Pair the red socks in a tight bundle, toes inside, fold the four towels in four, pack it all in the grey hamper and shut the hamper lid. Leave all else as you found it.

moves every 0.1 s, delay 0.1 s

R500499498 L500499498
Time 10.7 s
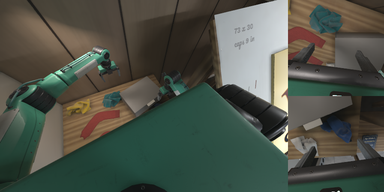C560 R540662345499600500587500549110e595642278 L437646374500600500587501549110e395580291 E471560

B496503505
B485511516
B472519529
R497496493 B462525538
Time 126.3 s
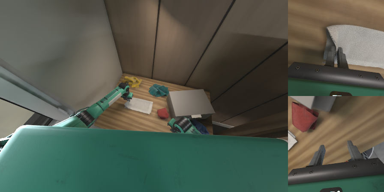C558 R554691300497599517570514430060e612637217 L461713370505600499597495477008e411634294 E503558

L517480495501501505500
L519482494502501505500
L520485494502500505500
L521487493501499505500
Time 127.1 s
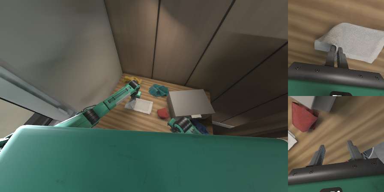C558 R554691300497599517570514430060e612637217 L477700367490599503597510476008e420634297 E503558

L524496493501500505500
L524499493501500505500
L524501493501500505500
L524503493501500505500
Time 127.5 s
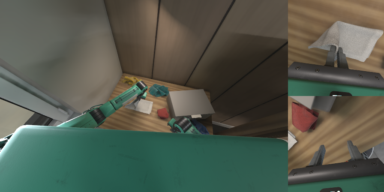C558 R554691300497599517570514430060e612637217 L487699364483598504596518477008e428634299 E503558

L524505493502500505500
L523506493502500505500
L522507494502500505500e526496505
L521509494501500506500
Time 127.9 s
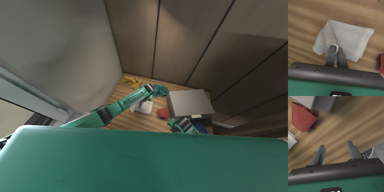C558 R554691300497599517570514430060e612637217 L497701362475597506594526477008e439634300 E503558

L520513494501500506500
L519517494502500505500
L517518495502500505500
L512517496501500504500
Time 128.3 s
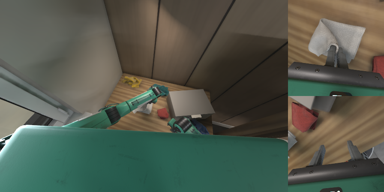C558 R554691300497599517570514430060e612637217 L506706360467594508591534478008e451632301 E503558

L508516497501500503500
L505516497
L504516497501500501500e518493502
L503516498501500501500e518491503
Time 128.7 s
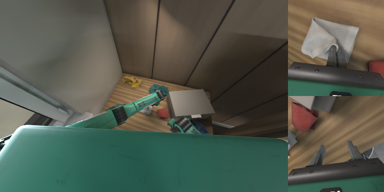C558 R554691300497599517570514430060e612637217 L510714359462592509589539478004e461630301 E503558

L502514499501500501500e519492501
L500508499e513497501
L500502499500500500500
hold
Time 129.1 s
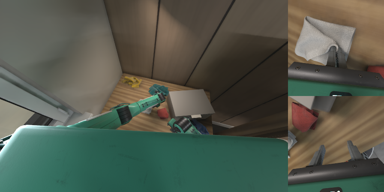C558 R554691300497599517570514430060e612637217 L511720359460591510589541478004e467628301 E503558

hold
L498499499500500500508
L499499499
hold
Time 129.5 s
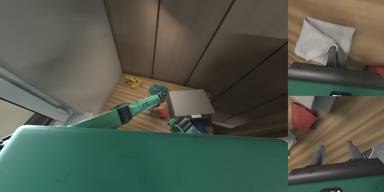C558 R554691300497599517570514430060e612637217 L511720359460591509589541478004e468627301 E503558

hold
hold
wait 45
L499498499500500500507
L500497499
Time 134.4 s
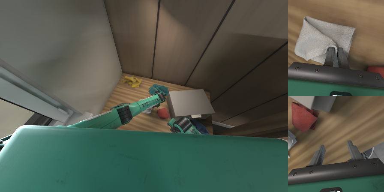C558 R554691300497599517570514430060e612637217 L511720359460591509589541478012e468627301 E503558

L501495499500500500507
L505490498
L509485497
L509481496500501499500
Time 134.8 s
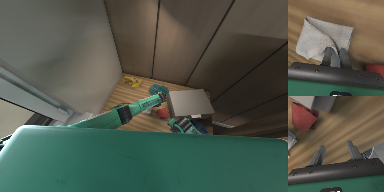C558 R554691300497599517570514430060e612637217 L513717358460591509589541478021e468627301 E503558

L506479496500501498506
L496477495497504495500
L487475494495507491505
L475473491494509489500
